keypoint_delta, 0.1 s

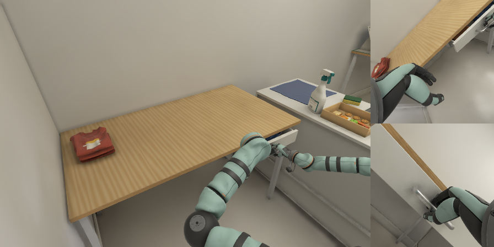R 462 827 935, -33 75 58, -36 -66 66, 8, tips 13 29 105, 18 50 105, 4 50 105. L 190 621 586, 16 98 -11, 48 -17 -86, 33, tips 13 -17 104, 18 -62 106, 4 -62 105. Base. Camera 1523, -2 55 84, 100 4 0

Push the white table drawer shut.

R493499512504505495498493506t500499500i500500500m499519504 L500500500497501504502500497t500500500i500499500m500500500
